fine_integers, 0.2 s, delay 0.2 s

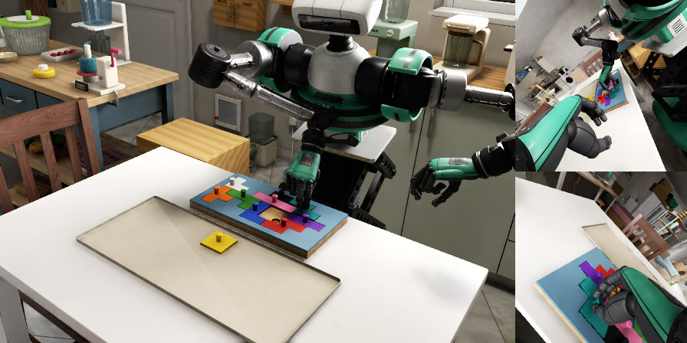R 338 59 46, 6 -2 -100, 98 20 6, 7, tips 15 35 124, 24 56 125, 6 57 126, -10 40 63, -21 40 57. L 322 363 161, 4 -28 -96, -18 94 -29, 26, tips 15 -26 124, 24 -67 125, 6 -67 126, -9 -40 66, -21 -39 59. Base. Camera 1394 571 737, -75 -47 -46, -55 84 3
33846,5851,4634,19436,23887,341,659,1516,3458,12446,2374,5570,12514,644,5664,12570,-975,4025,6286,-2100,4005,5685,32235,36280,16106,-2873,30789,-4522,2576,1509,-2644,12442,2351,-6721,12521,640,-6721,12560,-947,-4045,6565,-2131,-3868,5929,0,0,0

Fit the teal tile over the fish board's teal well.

33779,5903,4232,19640,23717,331,1051,1513,3332,12442,2382,5826,12524,645,5817,12577,-980,4024,6270,-2065,4012,5679,32233,36280,16107,-2872,30788,-4523,2575,1522,-2697,12446,2349,-6726,12519,638,-6726,12557,-949,-4050,6576,-2111,-3861,5925,8,13,3
